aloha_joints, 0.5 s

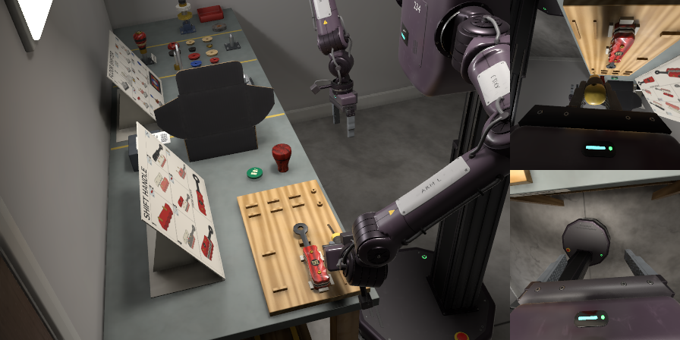R joints -66 147 7 133 -10 -18 146, 253 -207 934, 0 17 -98, 17 -97 -17, 110. L joints 91 81 -129 86 -40 57 -167, 381 358 999, 2 -82 -57, 100 2 1, 33. Torso joints 882. Base. Camera 553 1126 1851, 0 -79 -62, -99 8 -10
[1.585, 1.411, -2.258, 1.496, -0.698, 0.995, -2.911, 0.30, -1.161, 2.563, 0.115, 2.328, -0.179, -0.308, 2.547, 1.00, 0.882, 0.000, 0.000, 0.000]

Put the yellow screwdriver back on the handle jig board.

[0.994, 1.310, -2.031, 1.303, 0.030, 1.244, -2.532, 0.00, -1.162, 2.564, 0.117, 2.327, -0.180, -0.308, 2.548, 1.00, 0.882, 0.000, 0.000, 0.000]
